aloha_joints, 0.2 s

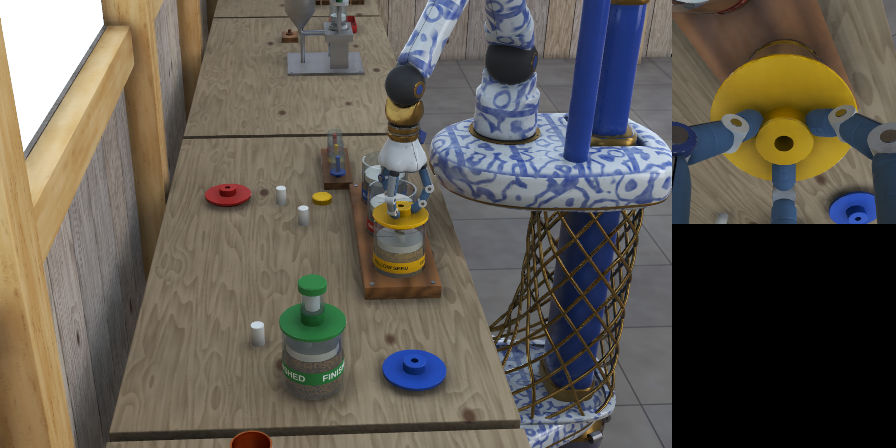R joints -60 27 -13 116 9 38 -80, 327 309 939, 0 0 -100, -52 85 0, 33, tips 0 -25 146, 22 13 145, -21 12 145. Torso joints 577. Base. Camera 528 1893 1749, -4 -88 -47, -100 5 0
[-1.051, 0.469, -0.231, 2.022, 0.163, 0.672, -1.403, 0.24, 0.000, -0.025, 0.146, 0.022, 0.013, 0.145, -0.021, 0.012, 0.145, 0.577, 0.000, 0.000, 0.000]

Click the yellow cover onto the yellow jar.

[-1.048, 0.483, -0.224, 2.025, 0.168, 0.654, -1.404, 0.13, 0.000, -0.005, 0.137, -0.001, -0.003, 0.131, 0.002, -0.001, 0.132, 0.577, 0.000, 0.000, 0.000]
